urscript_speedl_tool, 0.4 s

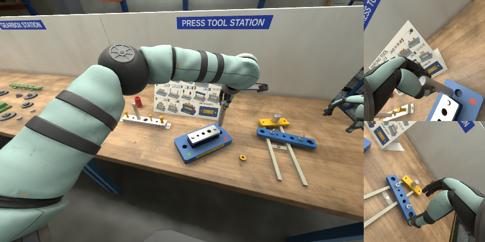R 497 296 302, 0 100 1, -2 -1 100, 64, tips 13 1 104, 20 77 105, 5 78 105. L 165 318 433, 0 100 -1, 4 -1 -100, 16, tips 13 -23 104, 20 -51 106, 5 -52 105. Base. Camera 517, -2 68 73, 100 3 0

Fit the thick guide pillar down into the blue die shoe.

speedl(in_tool([0.001, 0.000, 0.000, 0.00, 0.00, 0.00]), a=5) # right
rq_move(51) # right
set_thumb([0.000, 0.000, 0.000]) # right
set_index([0.000, 0.000, 0.000]) # right
set_middle([0.000, 0.000, 0.000]) # right
speedl(in_tool([0.025, 0.009, 0.092, -0.01, 0.00, -0.04]), a=5) # left
rq_move(252) # left
set_thumb([0.000, 0.000, 0.000]) # left
set_index([0.000, 0.000, 0.000]) # left
set_middle([0.000, 0.000, 0.000]) # left
set_base([0.000, 0.000, 0.000])
